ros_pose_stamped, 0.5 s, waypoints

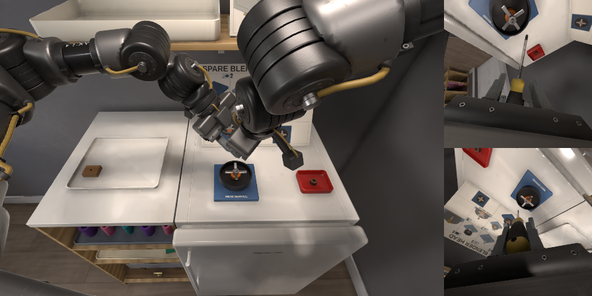R 468 29 257, 49 12 -87, -79 47 -38, 33. L 490 40 225, -4 -67 -74, 79 -47 38, 50. Base. Head 12 46. Camera 128 17 588, 67 14 -73, 21 -98 0
right_pose: {position: {x: 0.4679, y: 0.0286, z: 0.2573}, orientation: {x: -0.508, y: 0.821, z: -0.082, w: 0.246}}
right_gripper: {position: 0.0329}
left_pose: {position: {x: 0.4900, y: 0.0403, z: 0.2246}, orientation: {x: 0.839, y: 0.407, z: -0.177, w: 0.315}}
left_gripper: {position: 0.0498}
base: {forward: 0.0000, left: 0.0000, turn_left: 0.000}
head: {pan: 0.208, tilt: 0.811}

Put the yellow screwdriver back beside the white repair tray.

right_pose: {position: {x: 0.4683, y: 0.0284, z: 0.2575}, orientation: {x: -0.508, y: 0.821, z: -0.082, w: 0.247}}
right_gripper: {position: 0.0000}
left_pose: {position: {x: 0.4908, y: 0.0394, z: 0.2242}, orientation: {x: 0.839, y: 0.406, z: -0.176, w: 0.315}}
left_gripper: {position: 0.0000}
base: {forward: 0.0002, left: 0.0000, turn_left: 0.000}
head: {pan: 0.206, tilt: 0.811}
